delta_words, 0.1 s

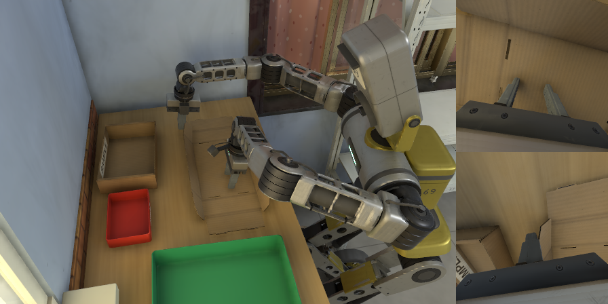R -176 894 1084, -16 99 -7, 97 17 18, 0. L -3 924 855, -21 98 -3, -18 0 98, 50. Base. Camera 940, -1 69 73, 100 1 0

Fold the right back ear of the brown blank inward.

R right 38 up 14 near 8 tipnear 3 ccw 1 tipright 2 open 1 L down 9 near 1 tipaway 0 open 1 B500500500
